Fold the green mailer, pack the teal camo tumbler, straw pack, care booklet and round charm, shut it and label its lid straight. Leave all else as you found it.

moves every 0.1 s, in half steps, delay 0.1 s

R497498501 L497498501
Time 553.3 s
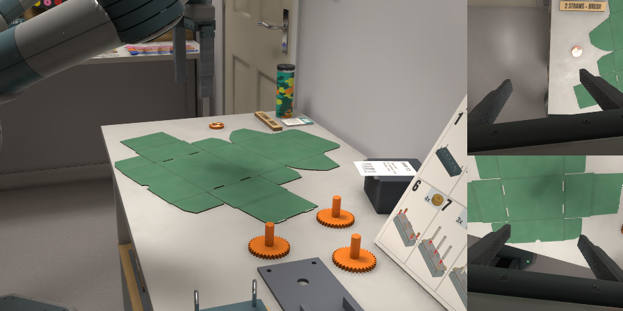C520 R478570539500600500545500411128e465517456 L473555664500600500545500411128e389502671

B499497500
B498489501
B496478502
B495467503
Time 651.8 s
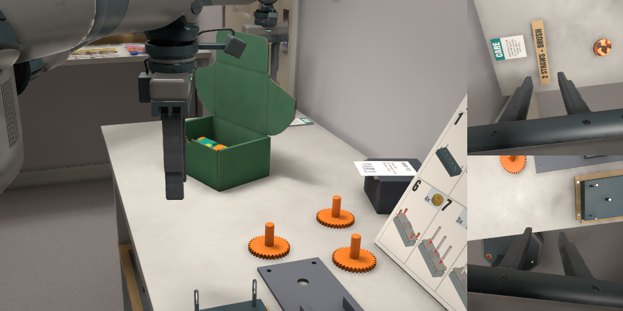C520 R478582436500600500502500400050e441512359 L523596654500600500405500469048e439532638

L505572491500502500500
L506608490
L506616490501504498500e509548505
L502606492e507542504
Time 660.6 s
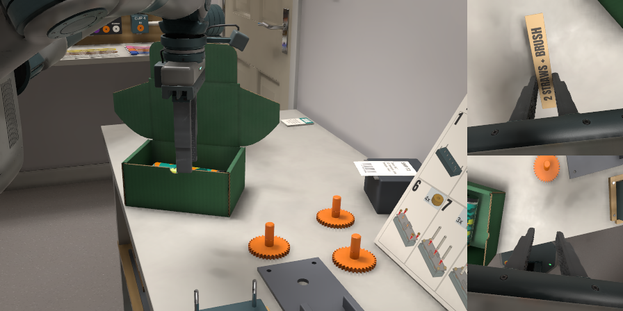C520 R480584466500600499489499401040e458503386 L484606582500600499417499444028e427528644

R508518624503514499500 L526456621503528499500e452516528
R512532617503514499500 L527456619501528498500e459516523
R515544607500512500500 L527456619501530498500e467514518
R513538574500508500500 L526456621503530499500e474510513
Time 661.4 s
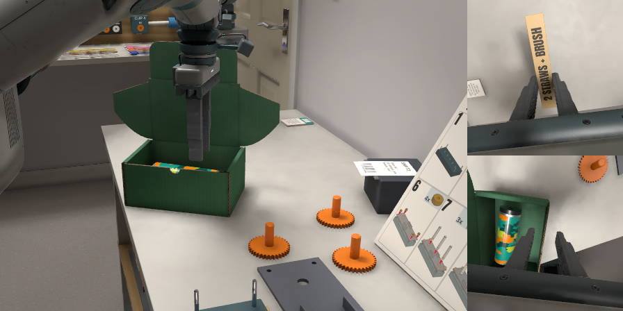C520 R483592497500600499478499403040e469503416 L494592624500600499403500476028e413532652

hold
hold
L499496502
hold
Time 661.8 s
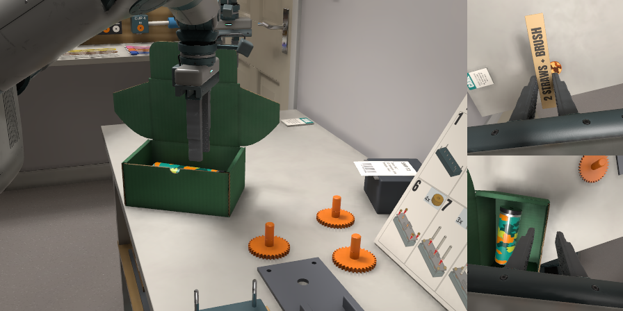C520 R483592497500600499478499403040e469503416 L495589632500600500402500483028e413532652

hold
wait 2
R499496497 L499498495
hold
hold
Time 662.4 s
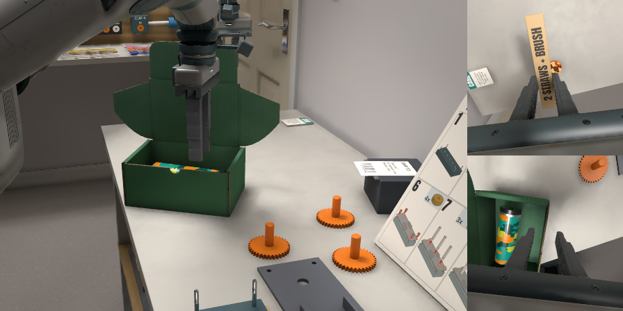C520 R483592497500600499478499403040e469503416 L495589632500600500402500483028e413532652

R498498496
hold
L498496499
hold
R498516499
R498548499
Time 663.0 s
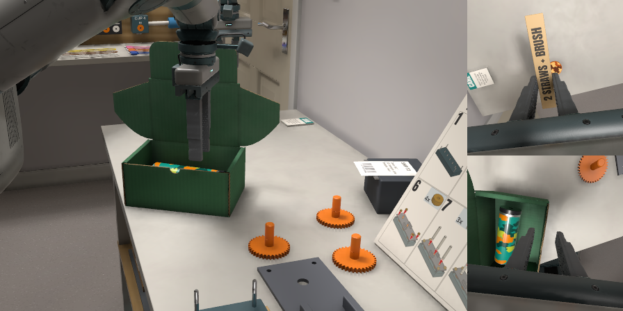C520 R483592497500600500478500403040e469503416 L496589632500600500402500483028e413532652

R497574501
R498582499
R497564498
R497538498
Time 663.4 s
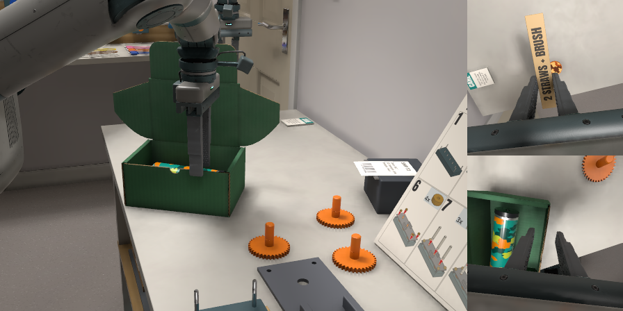C520 R483601497500600499478499403040e472508417 L496589632500600500402500483028e413532652

hold
hold
R498498499501500498460
hold
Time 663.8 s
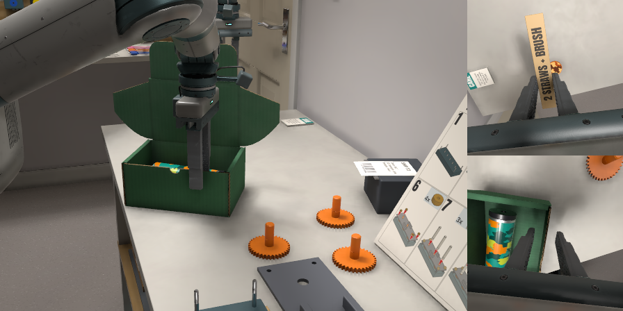C520 R483606497500600499478499403040e474510417 L496589632500600500402500483028e413532652

hold
hold
hold
hold
R501498503500506500500
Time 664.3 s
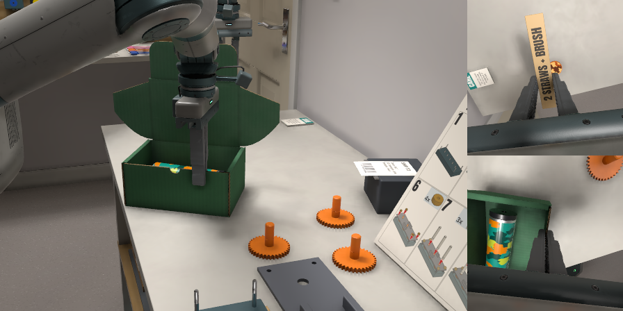C520 R483606497500600500478500403003e473510417 L496589632500600500402500483028e413532652

R504498514500514500500e502496522
R507498527500526500500e503494536
R509498537500534500500e502492545
R510498543500538500500e505496549
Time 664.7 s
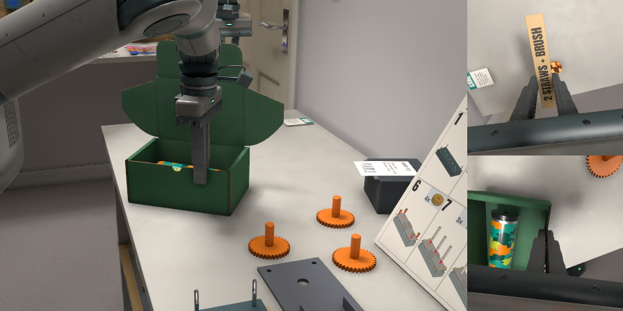C520 R484606500500600499469500405003e473509420 L496589632500600500402500483028e413532652

R511498545502542501500e504496550
R512498548502544501500
R514498552503548499500
R513498549503544499500
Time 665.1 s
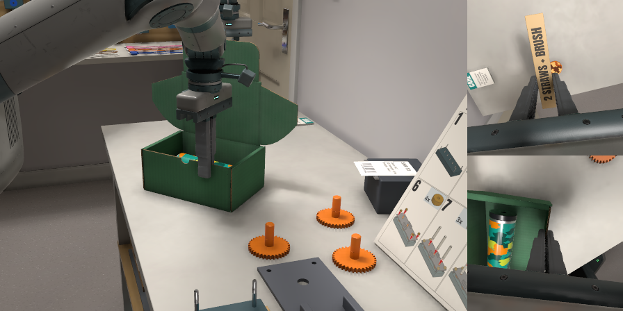C520 R486606507500600499448499415003e474508428 L496589632500600500402500483028e413532652

R510498543503538499500
R509498533500532500500
R506498529500528500500
R506498526500526500500
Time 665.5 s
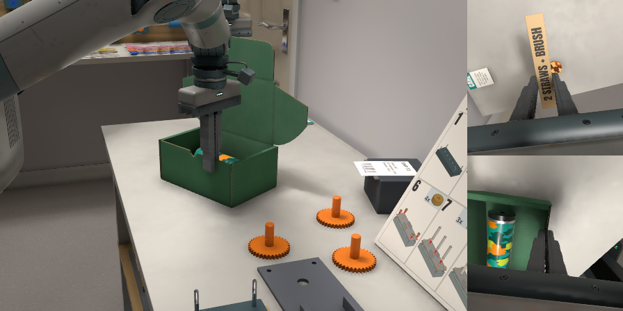C520 R488606515500600499429499429003e474507437 L496589632500600500402500483028e413532652

R506498529503526499500
R506498529503526499500
R506498529503526499500
R506498529502526501500
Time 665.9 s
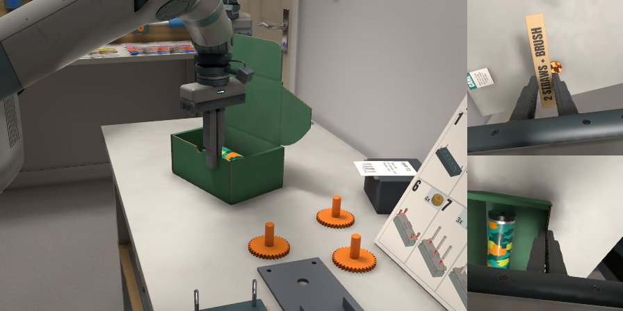C520 R490606519500600499421500439003e473507441 L496589632500600500402500483028e413532652

R506498529502526501500
R507498527500526500500
R507498527501526498500e494498535
R507498532501530498500
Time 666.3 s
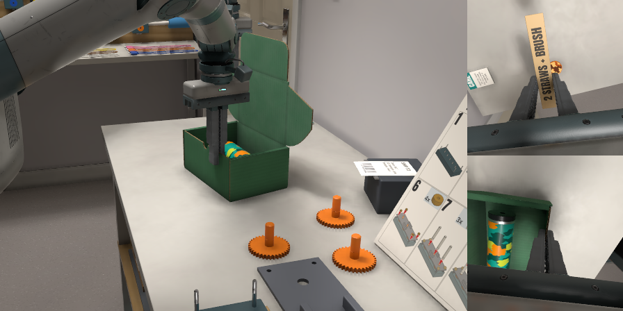C520 R491606524500600499413499452003e473508446 L496589632500600500402500483028e413532652

R511498541503538499500
R512498548503544499500
R514498552503546499500
R512498551503544499500
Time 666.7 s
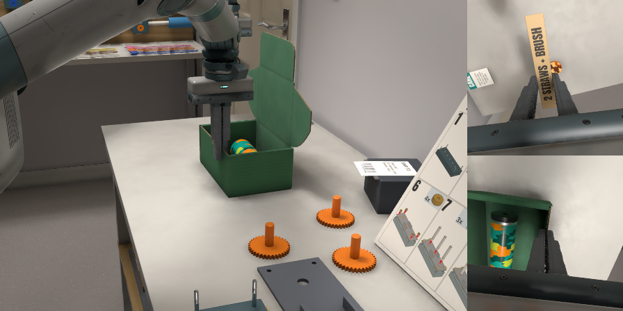C520 R493606531500600499404499471003e472507454 L496589632500600500402500483028e413532652

R513498546503542499500
R510498543503538499500
R510498538503536499500
R508498530501528498500
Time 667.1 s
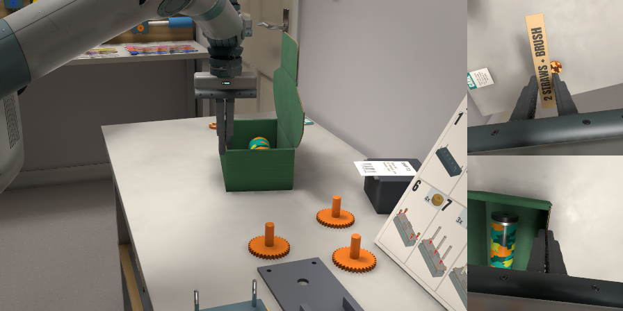C520 R495606539500600499400499495003e470509462 L496589632500600500402500483028e413532652

R504498518
R500498509503508499527
R499498502503502499500
R498498499
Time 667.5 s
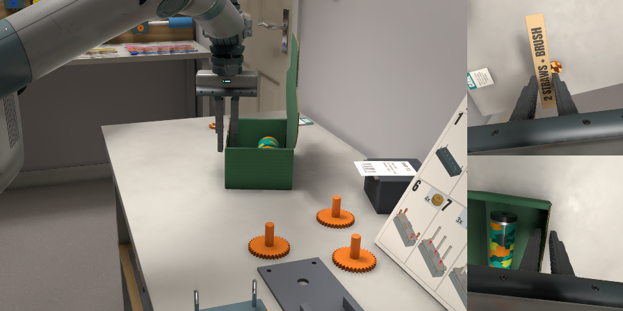C520 R496606542500600499400500505030e469510466 L496589632500600500402500483028e413532652

hold
R497476498
R498436499e485472498
R495406488500496500520
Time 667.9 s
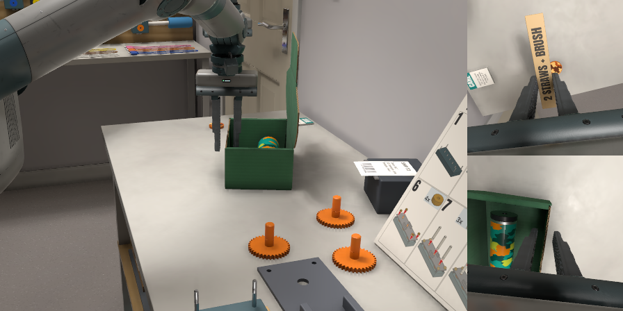C520 R496605542500600500400500505030e469509466 L496589632500600500402500483028e413532652

R490398473500492500500
R481416445500482500500
R472444415500474500500
R465464392500466500500
